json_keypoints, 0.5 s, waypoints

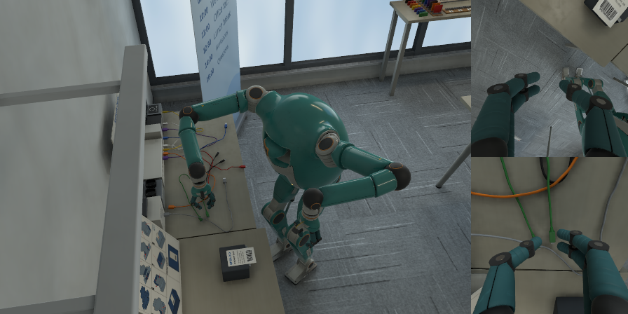R 493 -107 808, -3 1 -100, -92 39 3, 23, tips 0 -21 145, 12 20 146, -12 20 147. L 361 404 986, 1 -5 -100, 1 -100 5, 30, tips 0 24 145, 12 -23 146, -12 -23 146. Base. Camera 1098 1029 2312, -42 -59 -69, -79 61 -5
{"right": {"points": [496.6, -108.4, 928.2, 512.7, -115.4, 807.5, 472.8, -98.5, 809.0], "thumb": [0.0, -20.8, 145.3], "index": [11.5, 19.7, 146.5], "middle": [-11.5, 19.6, 146.8]}, "left": {"points": [360.1, 410.5, 1105.6, 361.1, 379.5, 987.0, 360.8, 429.5, 984.5], "thumb": [0.0, 24.3, 145.4], "index": [11.5, -22.9, 146.5], "middle": [-11.5, -22.9, 146.4]}, "base": [0.0, 0.0, 0.000]}

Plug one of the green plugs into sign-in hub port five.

{"right": {"points": [497.4, -101.1, 882.2, 513.5, -107.8, 761.5, 473.0, -91.8, 763.1], "thumb": [0.0, -21.1, 145.4], "index": [11.5, 20.5, 146.7], "middle": [-11.5, 19.5, 147.1]}, "left": {"points": [360.1, 411.6, 1106.1, 361.3, 379.7, 987.7, 361.0, 429.7, 984.8], "thumb": [0.0, 24.1, 145.3], "index": [11.5, -22.9, 146.4], "middle": [-11.5, -23.6, 146.2]}, "base": [-0.3, -0.1, 0.000]}
